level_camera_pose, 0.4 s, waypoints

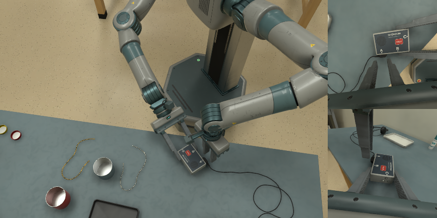R 60 1068 377, 48 47 -74, -84 0 -55, 65. L 144 1038 355, 6 99 -10, -55 12 83, 30. Camera 1089, -2 88 47, 100 2 0
R515767344548547426416500445065 L536759339506599490445512583030

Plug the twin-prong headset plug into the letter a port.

R515767345548547426416500445082 L536758339507599490445512583070
